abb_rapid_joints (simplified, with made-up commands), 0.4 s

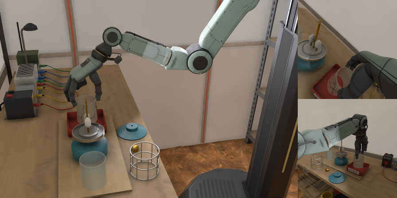R joints -6 23 89 13 -76 -20, 700 129 137, 0 0 -100, 89 46 0, 73, tips 19 8 149, 30 101 150, 8 100 150, -13 52 67. Torso joints 655. Base. Camera 406 1183 698, 4 -89 -46, -100 -6 2
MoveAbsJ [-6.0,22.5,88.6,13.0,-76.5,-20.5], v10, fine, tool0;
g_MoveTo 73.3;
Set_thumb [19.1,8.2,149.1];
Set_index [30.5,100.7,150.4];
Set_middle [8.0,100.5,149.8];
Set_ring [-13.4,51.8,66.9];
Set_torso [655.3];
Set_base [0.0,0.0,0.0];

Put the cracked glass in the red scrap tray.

MoveAbsJ [-5.7,21.7,83.5,13.6,-70.7,-22.1], v100, fine, tool0;
g_MoveTo 58.7;
Set_thumb [19.5,16.7,149.1];
Set_index [29.9,96.3,150.3];
Set_middle [8.2,95.2,149.0];
Set_ring [-13.5,51.9,66.9];
Set_base [-0.1,0.0,0.0];
